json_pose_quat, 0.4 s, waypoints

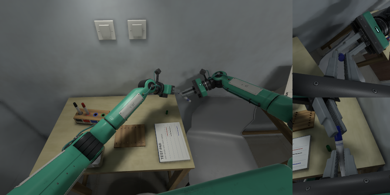R 633 -348 867, 14 84 -52, 99 -17 0, 13. L 639 -303 896, 13 -89 -45, -76 -38 53, 13. Base. Head -11 46. Camera 135 -19 1416, 68 -14 -72, -20 -98 0
{"right": {"position": [0.633, -0.348, 0.867], "rotation": [0.318, -0.667, -0.560, -0.375], "gripper": 0.013}, "left": {"position": [0.639, -0.303, 0.896], "rotation": [0.451, 0.785, -0.326, 0.271], "gripper": 0.013}, "base": [0.000, 0.000, 0.000], "head": [-0.201, 0.800]}

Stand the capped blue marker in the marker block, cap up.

{"right": {"position": [0.633, -0.349, 0.867], "rotation": [0.319, -0.667, -0.559, -0.375], "gripper": 0.033}, "left": {"position": [0.640, -0.302, 0.897], "rotation": [0.451, 0.785, -0.326, 0.272], "gripper": 0.000}}
